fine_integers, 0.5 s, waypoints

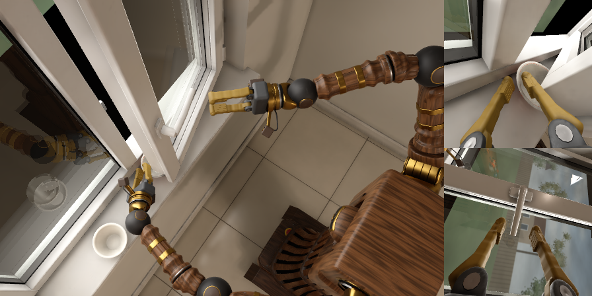R 575 15 440, 74 67 0, 0 0 100, 46. L 748 194 48, 57 -68 -46, -38 -72 59, 16. Camera 318 347 1296, 20 -27 -94, -82 -57 -1
57527,1463,43990,7710,17266,17284,4586,74753,19380,4818,21877,-1614,9243,1615

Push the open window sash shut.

57522,1471,43984,7708,17267,17285,4586,74789,19287,4663,21890,-1638,9263,615
